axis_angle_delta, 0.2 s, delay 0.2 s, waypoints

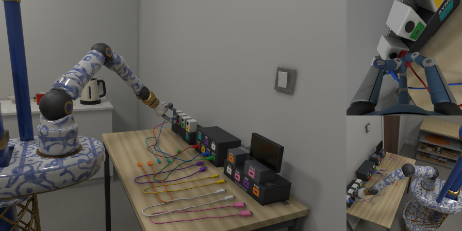R 670 331 93, 76 -1 -65, -65 0 -76, 2, tips 0 -3 141, 12 2 145, -11 3 145. Base. Camera 59 -1050 547, 38 88 -27, 92 -39 4

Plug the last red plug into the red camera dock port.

position: 0.1 -0.2 -0.1; rotation: -0.14 -0.88 -0.46 0.2; gripper: 0.0; thumb: 0.0 -0.3 0.2; index: -1.7 -0.4 -0.8; middle: 1.7 -0.4 -0.8
base: 0.0 0.0 -0.1
